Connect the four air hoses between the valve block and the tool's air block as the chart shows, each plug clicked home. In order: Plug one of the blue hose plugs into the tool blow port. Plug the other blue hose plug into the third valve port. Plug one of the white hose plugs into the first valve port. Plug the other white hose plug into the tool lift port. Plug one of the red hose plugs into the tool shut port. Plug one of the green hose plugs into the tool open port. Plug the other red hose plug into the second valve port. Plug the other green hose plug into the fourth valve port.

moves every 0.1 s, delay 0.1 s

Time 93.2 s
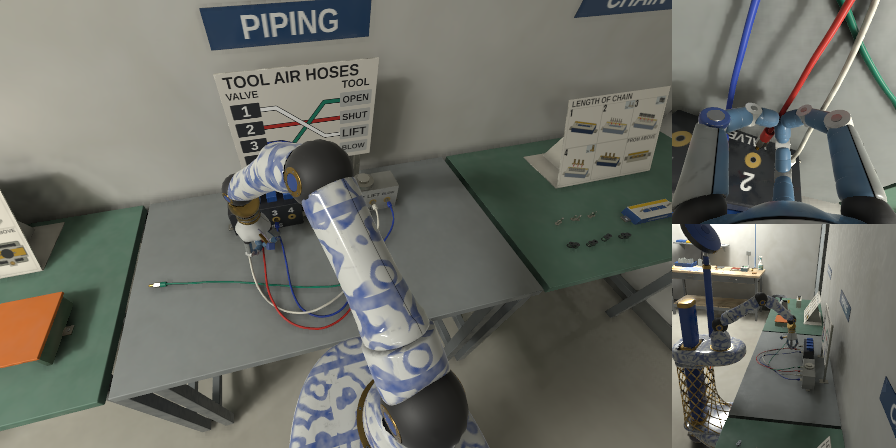C550 R444678379499600508402500482000t500485632i506502634m496500634e495568331

R499497502
R498494505
R497494506
R498497505
R498498505
R499499506
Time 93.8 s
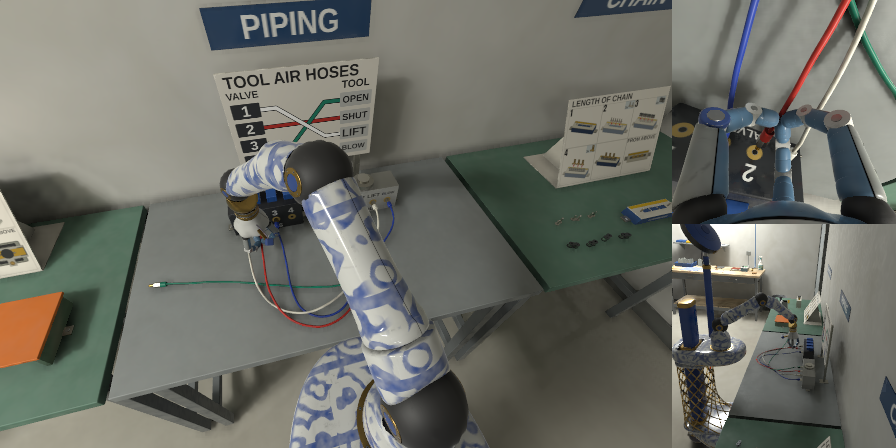C550 R443677381499600508402500482000t500485632i506502634m496500634e495568332

R499500506500500501500
R499500505
R499500504
R499499503
hold
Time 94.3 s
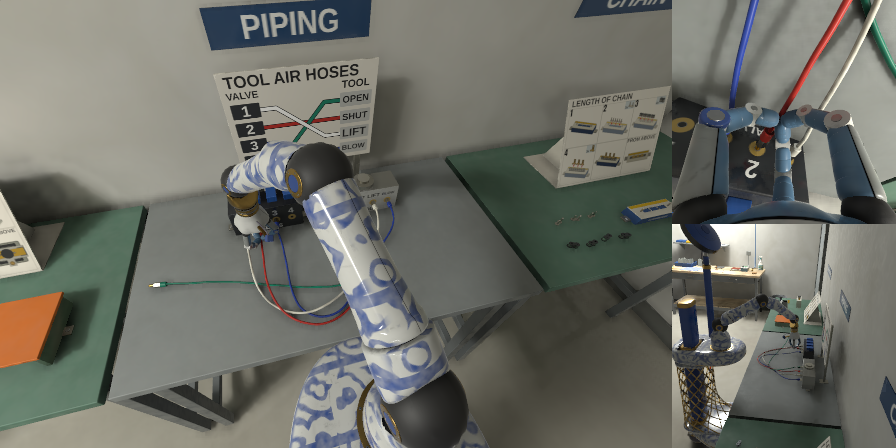C550 R443677384498600507402499482000t500485632i506502634m496500634e495570333

R500500500
hold
hold
hold
R501502501508499501500
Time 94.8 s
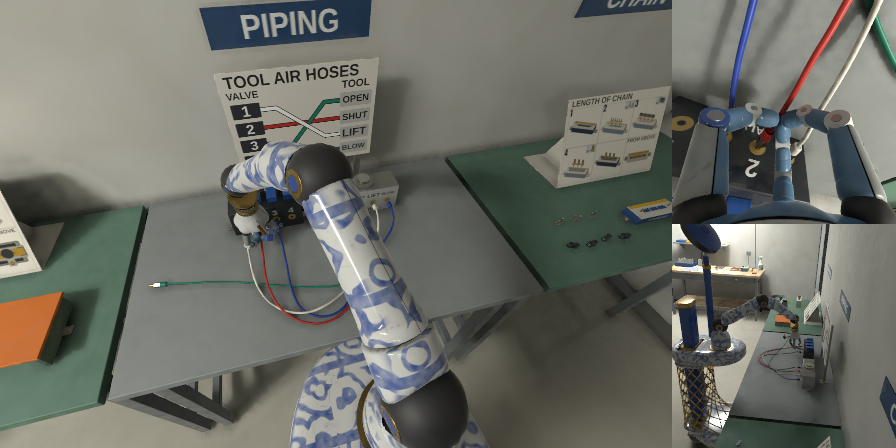C550 R442677385498600507402499482000t500485632i506502634m496500634e495570333

R501505502516498503500
R500505503519498504500
R499504505518498504500
R498503507515498504500
R498502509512499503500
